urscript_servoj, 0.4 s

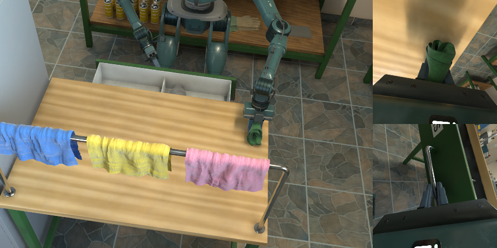R joints -38 36 -20 122 -142 11 -95, 283 -131 696, 68 57 -46, 56 0 83, 12. L joints 80 27 -81 41 77 -72 16, 681 303 840, 26 1 -97, -3 100 1, 25. Torso joints 334. Base. Camera 1755 58 2210, -61 -2 -79, -11 99 7
servoj([-0.6628, 0.6364, -0.3513, 2.1269, -2.4856, 0.1970, -1.6515]) # right
rq_move(228) # right
servoj([1.4010, 0.4711, -1.4188, 0.7198, 1.3353, -1.2545, 0.2842]) # left
rq_move(198) # left
set_torso([0.334])
set_base([0.000, 0.000, 0.0000])

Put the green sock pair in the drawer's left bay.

servoj([-0.6710, 0.6418, -0.3505, 2.1277, -2.4852, 0.2007, -1.6512]) # right
rq_move(254) # right
servoj([1.4439, 0.4905, -1.4028, 0.7629, 1.3430, -1.3367, 0.3004]) # left
rq_move(193) # left
set_base([0.000, 0.000, 0.0001])
